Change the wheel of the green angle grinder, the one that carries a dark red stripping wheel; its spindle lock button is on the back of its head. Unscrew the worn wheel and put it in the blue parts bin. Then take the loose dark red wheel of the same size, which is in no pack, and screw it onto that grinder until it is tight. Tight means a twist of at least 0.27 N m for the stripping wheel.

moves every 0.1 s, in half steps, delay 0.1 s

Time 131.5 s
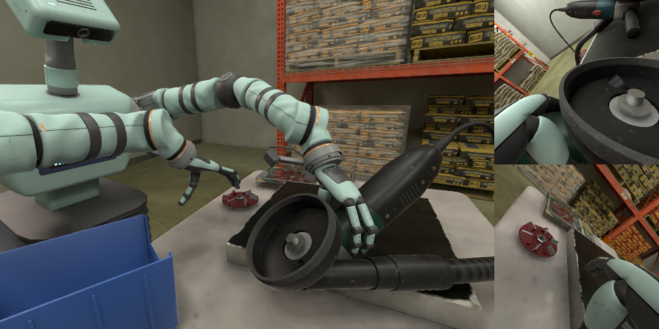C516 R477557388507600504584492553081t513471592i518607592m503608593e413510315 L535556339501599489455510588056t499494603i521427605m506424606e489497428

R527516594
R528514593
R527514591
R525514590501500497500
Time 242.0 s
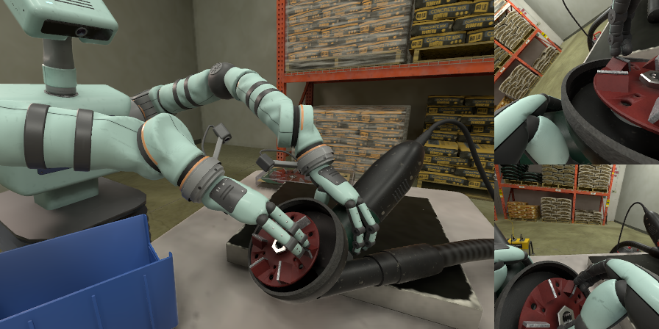C516 R510547329557576531552495414064t512501605i518578605m503577605e405501308 L535556341505600493438508578055t499494603i521427606m504425605e485491425

R490486498
R493488499t500498499i500501500m500501500
L501504506
hold
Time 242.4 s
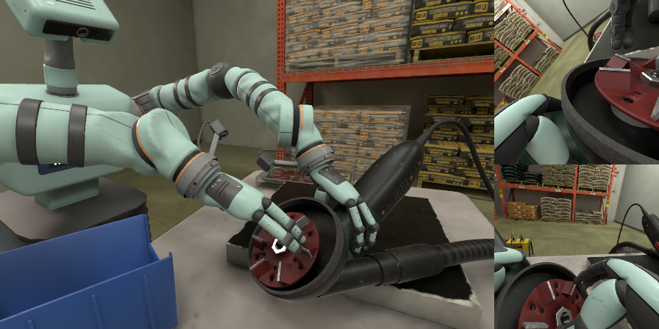C516 R509545328557576531552495414065t513501605i518578605m504579605e404500307 L535556341505600493438509578055t500494603i521427606m504425605e485491425

hold
hold
hold
R498498501
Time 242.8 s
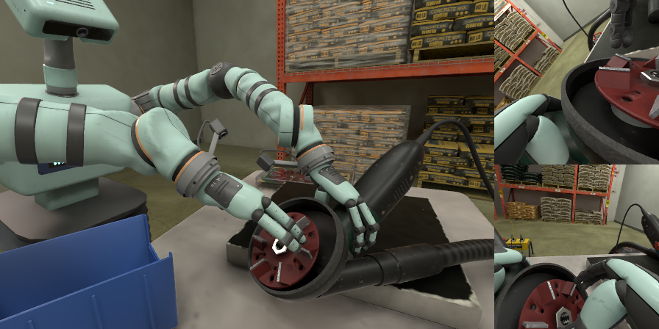C516 R508545328557576531552495414068t513499604i518579605m504579605e403499307 L535556341505600493439509578055t500494603i521427606m504425605e485491425

R500496500 Lt516453487
R500496500
L500504504
hold
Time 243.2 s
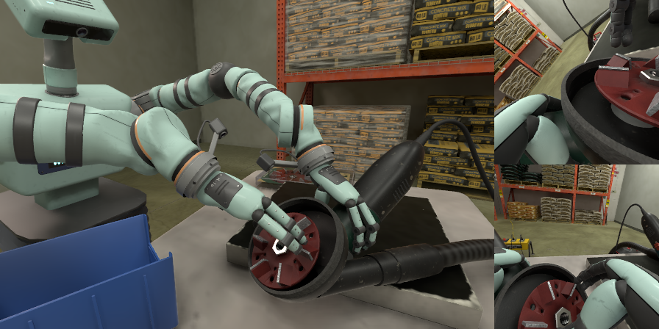C516 R508545328557576531552496414068t513499604i518579605m504579605e403499306 L535556341505600493439509578055t500494603i521427606m505425605e485491425

R499498503
R496496502496496497500t500496500i500505500m500505500
R494494501490488494500t500491499i500510499m500510500
R494494501485480492500
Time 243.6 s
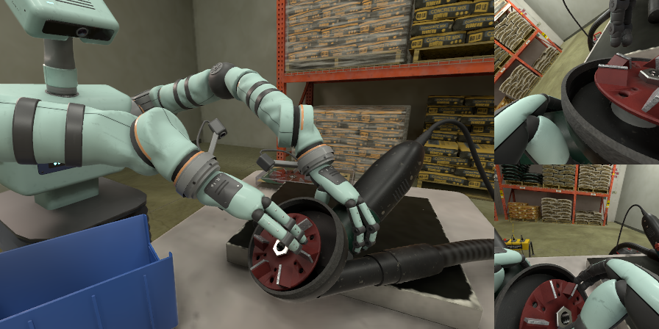C516 R508544328558576530553494415070t513498604i518581605m504580605e403500306 L535556341505600493439509578056t500494603i521427606m505425605e485491425

R494496501481476489500
R492500502479476490500t500498500m500502500
R493502504479476490500
R493504504480474487500e486514489 Lt517453487
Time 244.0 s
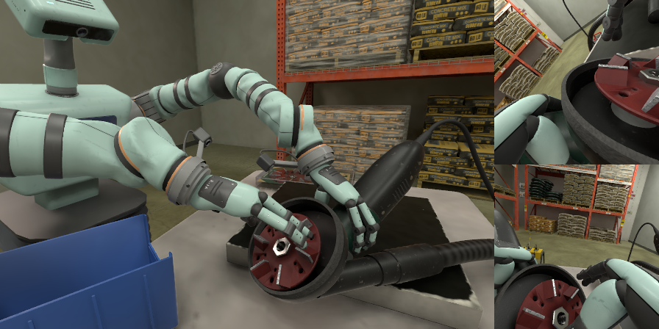C516 R507544328558576530563481425081t513490603i518589604m504589605e399501303 L535556341505600493439509578056t500494603i521427606m505425605e485491425

R493506504480474487500
R492508502481474489500
R493506504481474489500
R493506504480474487500
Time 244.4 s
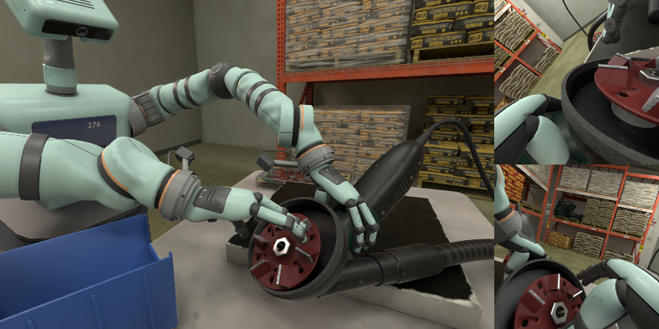C516 R506546328559575530575463445081t513489603i518589604m504589605e395504300 L535556341505600493439509578056t500494603i521427606m505425605e485491425

R493506504480474487500
R493504504481476489500
R493506504481476489500
R494506505480474487500
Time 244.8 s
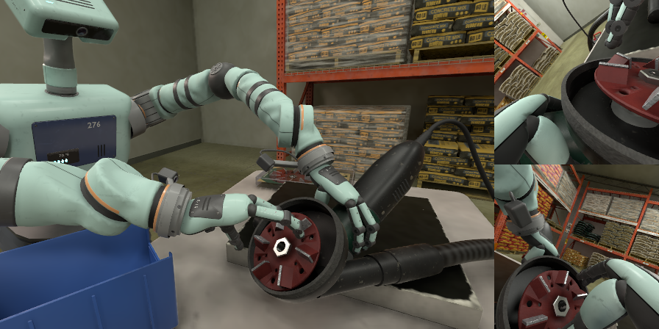C516 R504547328559575530580451464081t513490603i518589604m504589605e392509298 L535556341505600493439509578056t500494603i521427606m505425605e485491425

R494504505480474487500
R495504503481478489500
R495504503485482492500
R495502503491486496500
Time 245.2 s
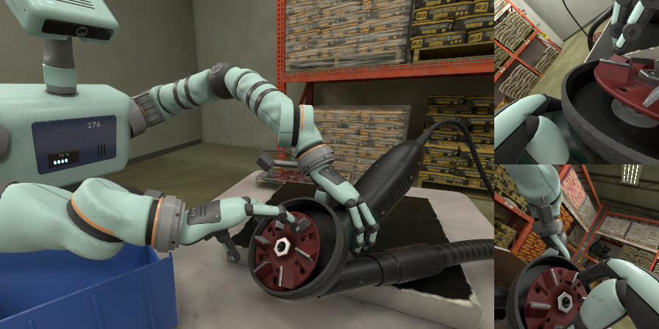C516 R503549329560574530579440487081t513490603i518589604m504589605e390515297 L535556341505600493439509578056t500494603i521427606m505425605e485491425

hold
hold
hold
Ri502513494m500514497
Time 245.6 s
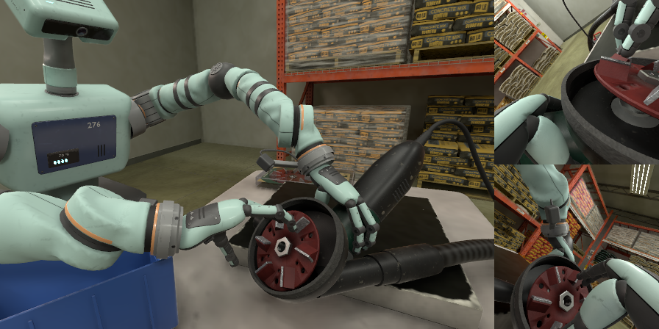C516 R502550329560574531578438497081t513490603i518589604m504589605e389516297 L535556341505600493439509578056t500494603i521427606m505425605e485491425

hold
Ri501510495m500513497
hold
Lt518453486
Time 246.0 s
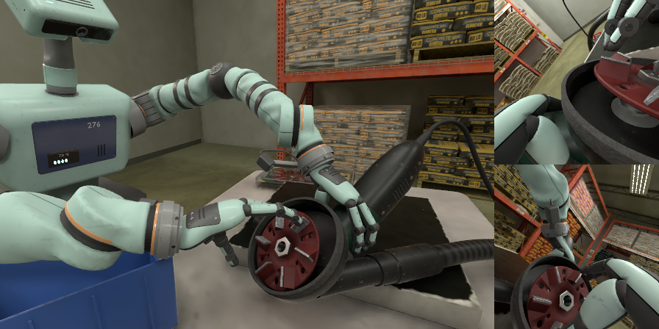C516 R502550329560574531578438497081t513490603i519601599m503603602e389516297 L535556341505600493439509578056t500494603i521427606m505425605e485491425

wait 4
Rm500514493
hold
Rm500511493
hold
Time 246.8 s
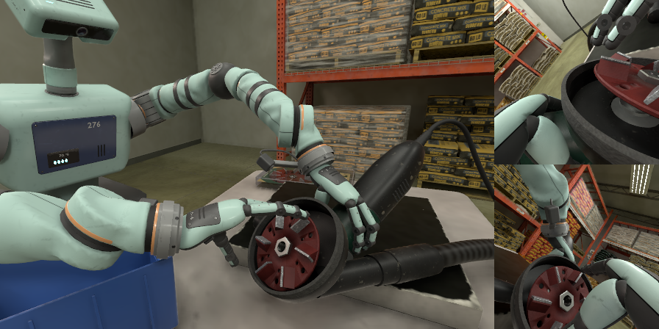C516 R502550329560574531578438497081t513489603i519602598m503616597e389516297 L535556341505600493439509579056t500494603i521427606m505425605e485491425

hold
hold
hold
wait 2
R502500499494494496500
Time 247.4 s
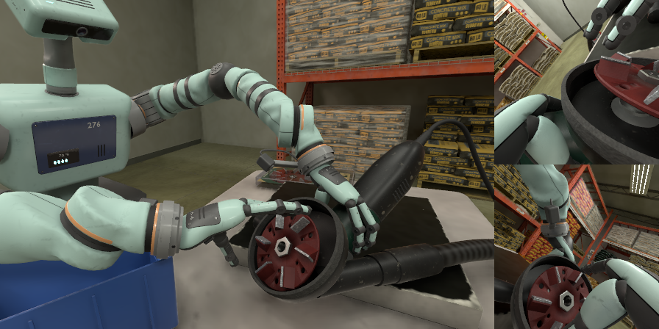C516 R502550329560574531578438497081t513489603i519602598m503620594e389516297 L535556341505600493439509579056t500494603i521427606m505425605e485491425

R506502495490488494500
R509504491487484493500
R509506491486484494500
R509506496490488494500
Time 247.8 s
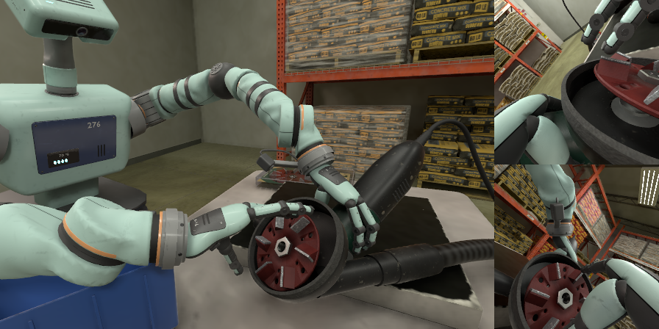C516 R504551327560574531575435509081t513489603i519602598m503620594e389520297 L535556341505600493439509579056t500494603i521427606m505425605e485491425

R508506503496494496500
R507508505
R507504505
R505502506i501500499
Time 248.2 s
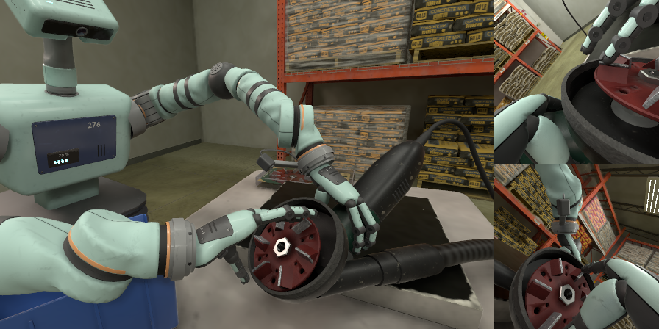C516 R506553327561573531573433514081t513489603i519603598m503620594e391523299 L535556341505600493439509579056t500494603i521427606m505425605e485491425

R504502504i501502499
Ri501504497
Ri501507495
Ri501506495
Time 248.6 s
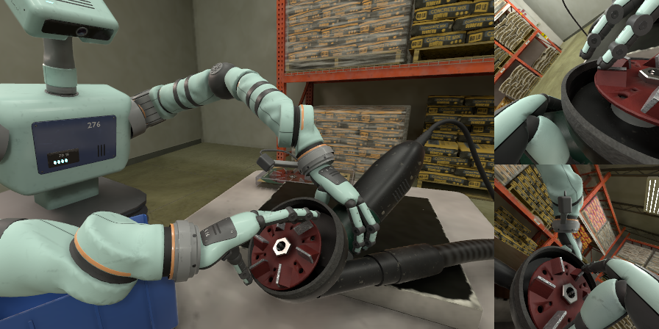C516 R506554327561573531573433514081t513489603i520604597m503620594e392524299 L535556341505600493439509579056t500494603i521427606m505425605e485491425

Ri500507495
R499496503i499498501
Ri499495503
R502494504
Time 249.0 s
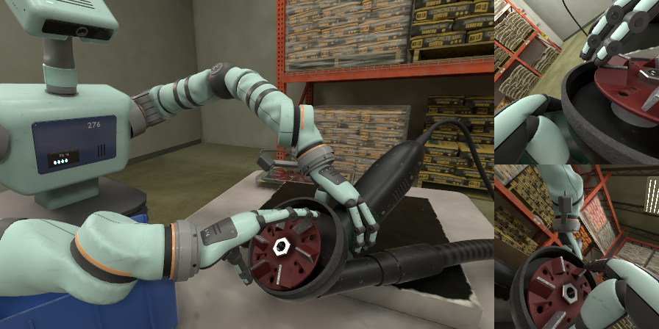C516 R506554327561573531573433514081t513489603i520607594m503620594e392524299 L535556341505600493439509579056t500494603i521427606m505425605e485491425

R504492504i500491505
R505490506t499500500i500491505
R506490508t497502500i500491505
R509490509t495505501i499491505
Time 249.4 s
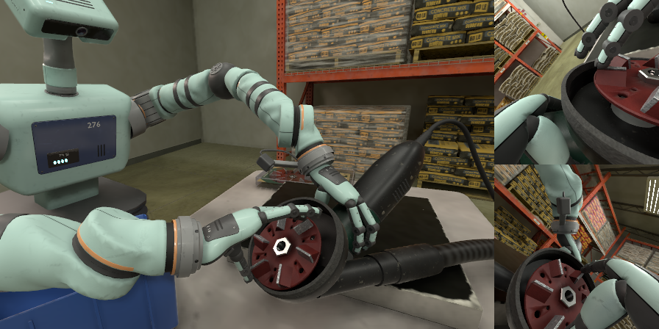C516 R507553327561573531573433514081t512487602i519601598m503620594e393523300 L535556341505600493439509579056t500494603i521427606m505425605e485491425

R509492509t494509502i499491505
R506494508t496510502i499493503
Ri500498501
Ri501506497
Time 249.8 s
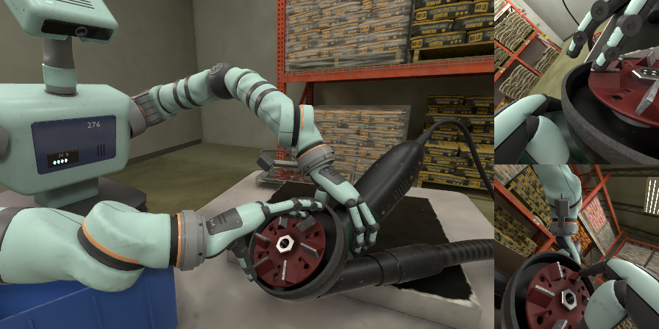C516 R508551328561573530573433514081t505487601i519596601m503620594e394522300 L535556341505600493439509579056t500494603i521427606m505425605e486491425

hold
hold
Rt498505501i500504497
Rt496506501i500504497 L498504505
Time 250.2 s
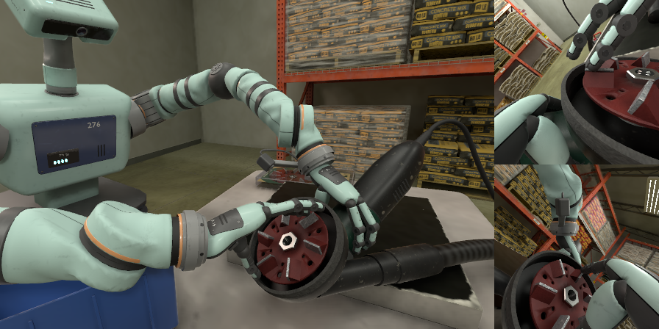C516 R508551328561573530573433514081t504492602i519602598m503620594e394522300 L535556341505600493439509579056t500494603i521427606m505425605e486491425

R503496505t495507501i501506495
R505494506t496507502i501508494
R504492507t497507501i502508493
R502492508i500501499
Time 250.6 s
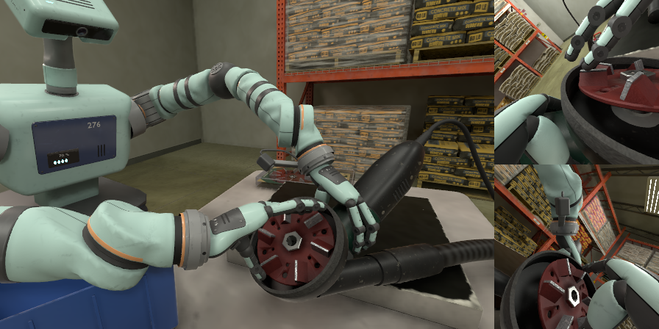C516 R509551328561573530573433514081t498495602i520605596m503620594e395522300 L535556341505600493439509579056t500494603i521427606m505425605e486491425

R501494506500500496500i500497502
R497494504503500492500i499496503
R496494502504500489500
Rt501505502
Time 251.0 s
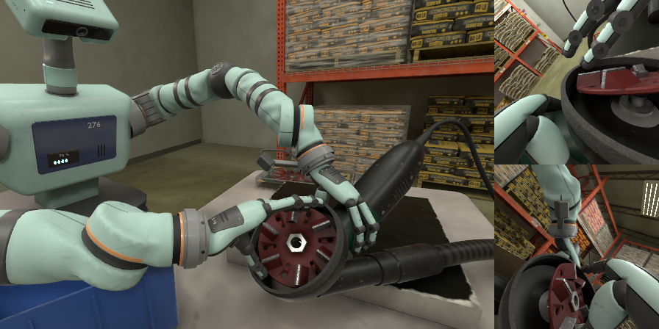C516 R509550329564571531571430513081t496497602i519602598m503620594e394524300 L535556341505600493439509579056t500494603i521427606m505425605e486491425

Rt500506502
R499496503500500500500 L498484505500500500500
hold
hold
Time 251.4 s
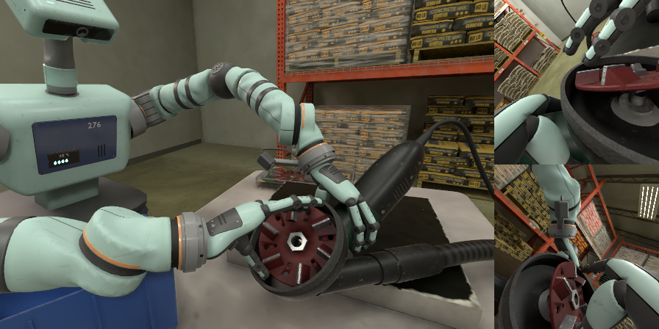C516 R509551329565569532570429513081t496499603i519602598m503620594e393526300 L535556341505600494440508579056t502494603i521427606m505425605e486491425

hold
R496494504
hold
Rt506499501i500495503m500492505
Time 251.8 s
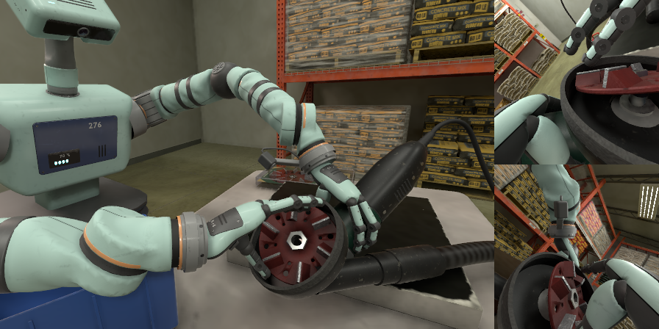C516 R509550329565569532569429513081t496499603i519602598m503620594e393526300 L535556341505600493440508580056t501494603i522427606m505424605e486491426

Rt517483497i499492504m500476509
Rt521478494i499495502m500481507
Rt519480492i499498500
Rt506493496m500496499
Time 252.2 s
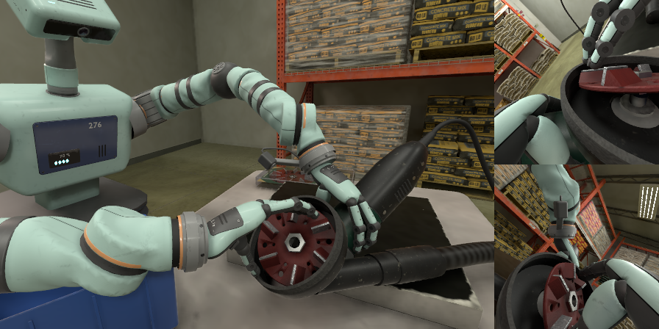C516 R509550329565569532569429513081t513483600i518597601m503600602e393526300 L535556341505600493440508580056t501494603i522427606m505424605e486491426

Rt500501500
R495494503t497504502i500499500m500498500
R492490502t498503502i500498500
R489488501
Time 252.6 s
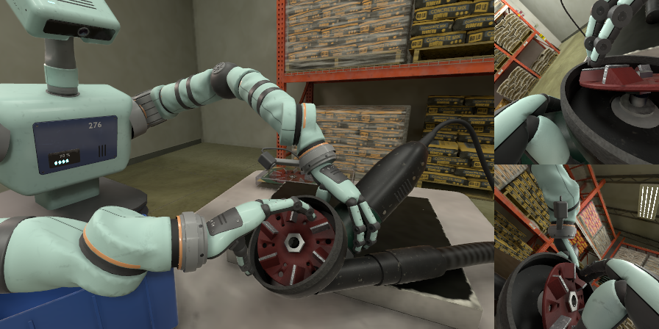C516 R509550329565569532569429513081t515481599i518597600m503597601e393526300 L535556341505600493440508580056t501494603i522427606m505424605e486491426

R489486501t498501500
R489484501t498501500
R488482499
R488484499i500501500
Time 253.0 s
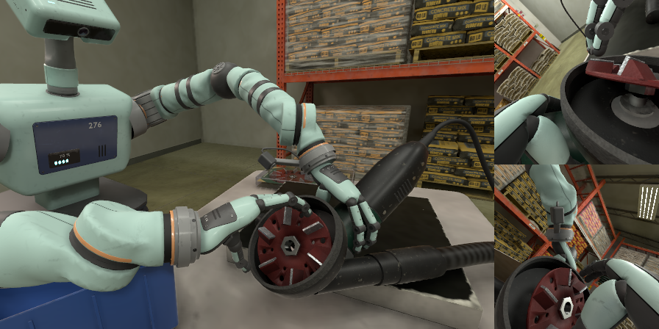C516 R507548328565569532569429513081t513483599i518595600m503597602e391524299 L535556341505600493440508580056t501494603i522427606m505424605e486491426

R491488500
hold
hold
hold
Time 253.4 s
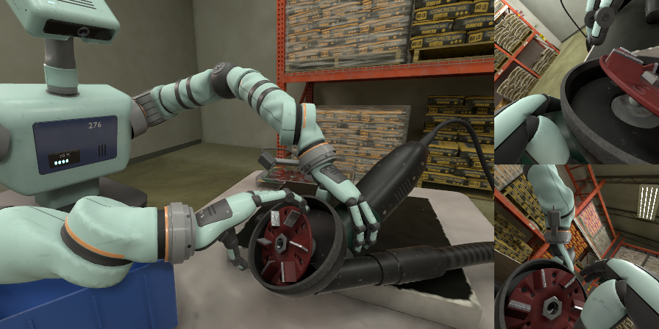C516 R506547327565569532569429513081t513483599i518596600m503597602e390523298 L535556341505600493440508580056t501494603i522427606m505424605e486491426

hold
R496494504
R494492505
hold
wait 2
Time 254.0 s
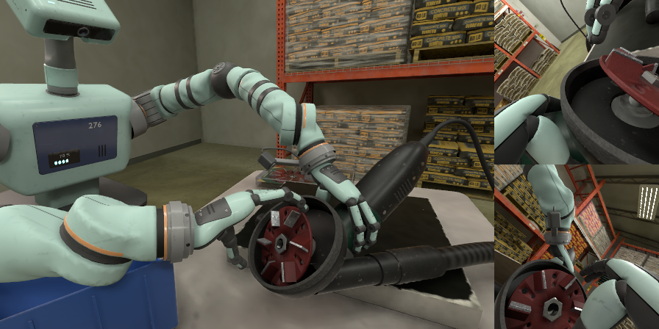C516 R506546328565569532569429513081t513483599i518596600m503597602e390523298 L535556341505600493440508580056t501494603i522427606m505424605e486491426

L496490504
L496494504t518453486i495529494m499518497
L496498504
R496494502 L496500504
L496500506
hold
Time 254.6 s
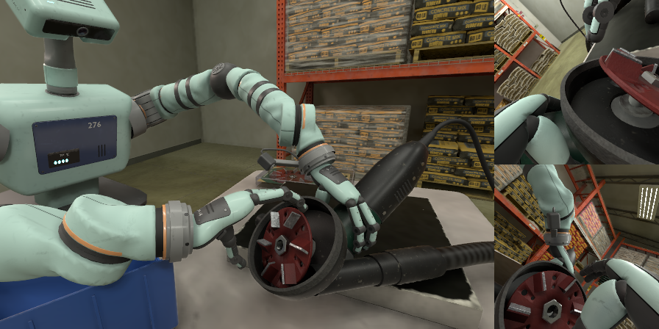C516 R506546328565569532569429513081t513483599i518596600m503597602e390523298 L535556341505600493440508580056t501494603i521427606m505424605e486491425

hold
R492500506499506503500 L498500505
R483508506498510505500 L500502504
R479510506501508502500 L500502504
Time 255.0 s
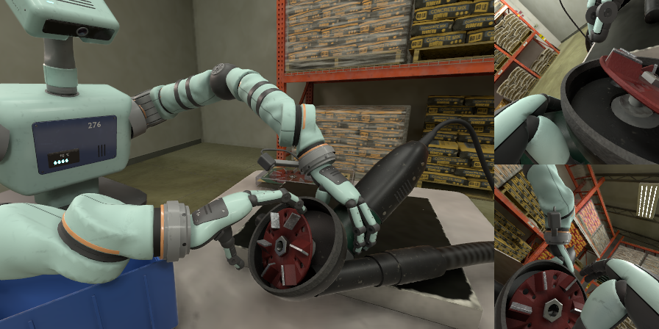C516 R505547328565570529571430511081t513483599i518596600m503597602e389522298 L535556341505600494440508580056t501494603i521427606m505425605e486491425

R482510504504506498500
R490506503 L500504504
hold
hold
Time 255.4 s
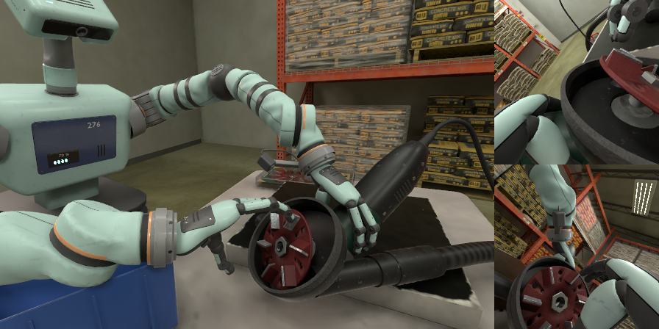C516 R502549328566570528571430507081t513483599i518596600m503597602e386525296 L535556340505600494440508580056t501494603i521427606m505425605e486492425

R499496503
hold
hold
R501496502
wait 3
R501500502499500498500
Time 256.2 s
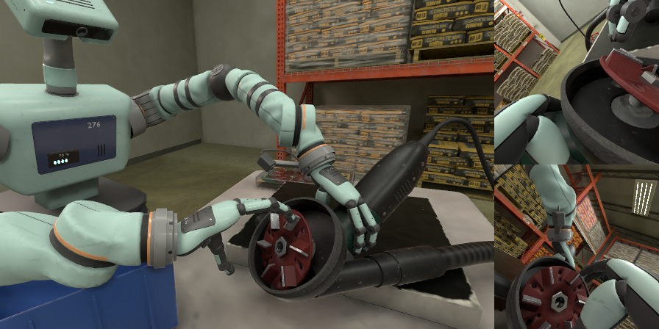C516 R502550328566570528571430507081t513483599i518596600m503597602e386525297 L535556340505600494440508580056t501494603i521427606m505425605e486492425

R504504503
R506504504502500499500
R508502507
R511502508
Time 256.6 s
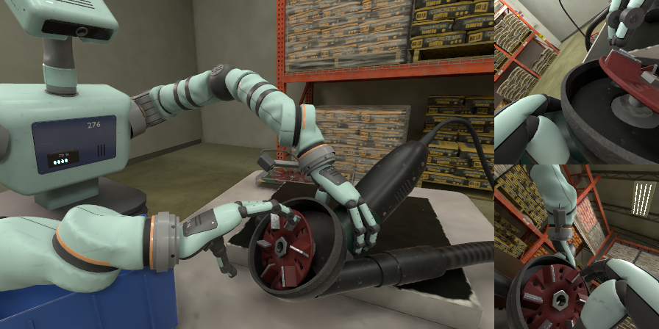C516 R503551328567569529570429507081t513483599i518596600m503597601e387527297 L535556340505600494440508580056t501494603i521427606m505425605e486492425

R513502507
R513500507
R511498508m500498500
R510498506m500498500
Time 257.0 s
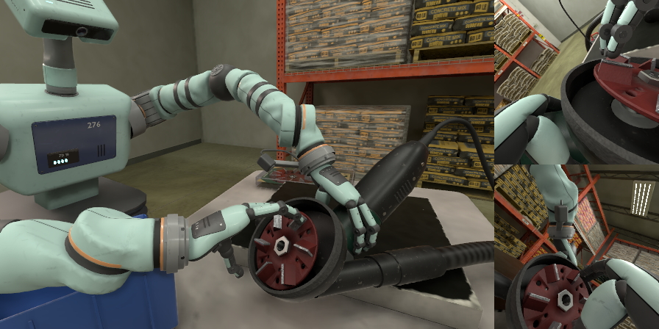C516 R505551329567569529570429507081t513483599i518596600m503598601e389528299 L535556340505600494440508580056t501494603i521427606m505425605e486492425

R507498505
hold
hold
hold
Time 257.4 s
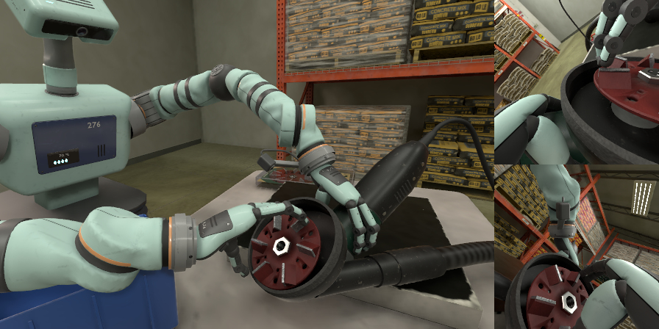C516 R507552329567569529570429507081t513483599i518596600m503596601e391528299 L535556340505600494440508580056t501494603i521427606m505425605e486492425

R500498500493500499500
R499498498487502495500
R499498498484502495500
R501498497482502495500
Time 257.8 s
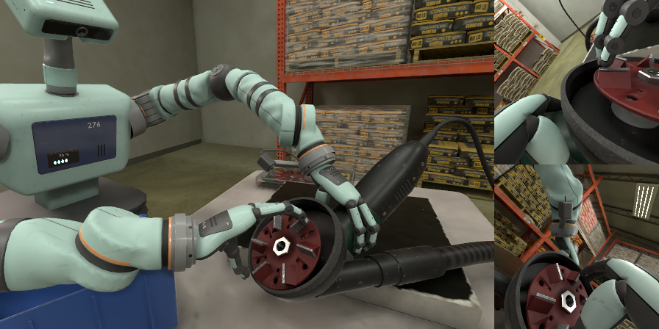C516 R507552329568569525569428510081t513483599i518596600m503596601e390528299 L535556340505600494440508580056t501494603i521427606m505425605e486492425

R503498496482504495500m500501500
R503498496482504495500
R504498498485500496500
R504496498490496498500
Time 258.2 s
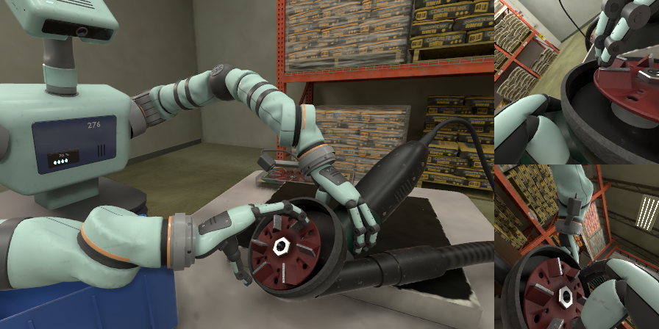C516 R507552327571569514567428518081t513483599i518596600m503597601e390528299 L535556340505600494440508580056t501494603i521427606m505425606e486492425

R503494501495496498500
R504492504i500500501
R504492504
R504492504
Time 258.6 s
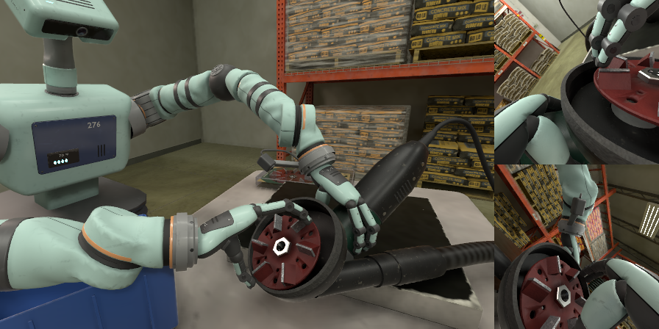C516 R508552327572569513565428523081t513483599i518596600m503597601e391528300 L535556340505600494440508580056t501494603i521427606m505425605e486492425

Ri501499500
R503494505
hold
hold
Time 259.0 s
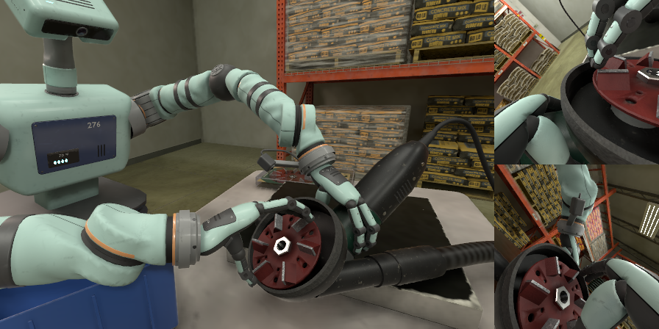C516 R509551327572569512565428523081t513482599i518596600m503597601e392527300 L535556340505600494440508580056t501494603i521427606m505425605e486492425

R500496504
hold
Rt501501501
R502496504
R502494504t501502501i499500500
R503494505
R505494506
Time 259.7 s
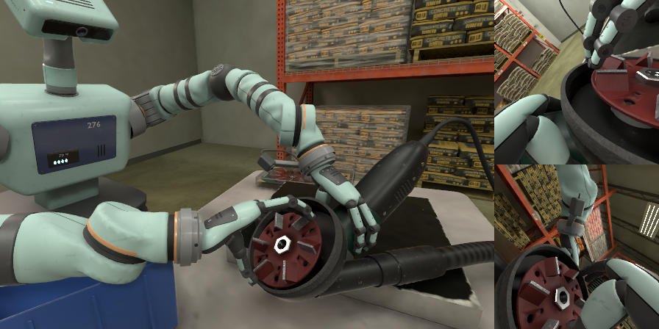C516 R509551327572569513565428523081t513481599i518596600m503597601e392527300 L535556340505600494440508580056t501494603i521427606m505425605e486492425

R504492504t500503501
R503492505
R503494505
R503494505t501503501
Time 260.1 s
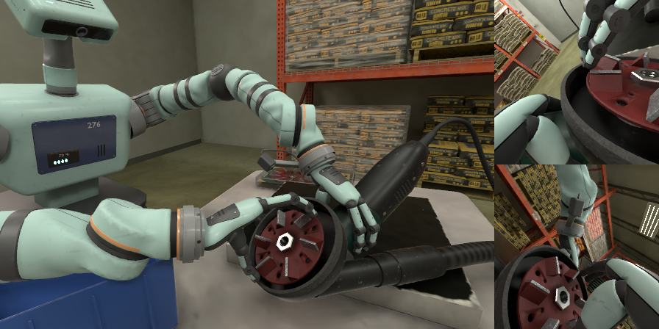C516 R510550327571569513565428523081t513482599i517596600m503597601e393526300 L535556340505600494440508580056t501494603i521427606m505425605e486492425

hold
Ri501499500
hold
hold
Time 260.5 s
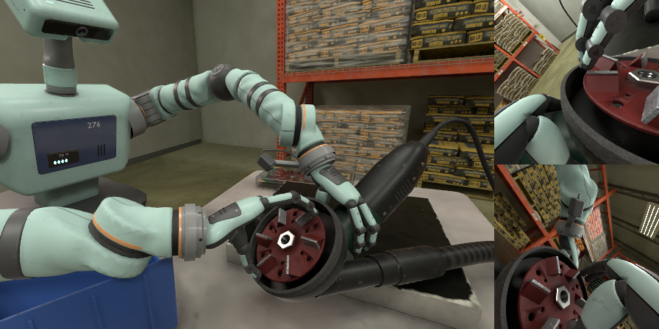C516 R510550328571569513565428523081t513482599i517596600m503597601e393526300 L535556340505600494440508580056t501494603i521427606m505425605e486492425

R502496504t500501501i500500501
hold
R502494504t499500500
hold
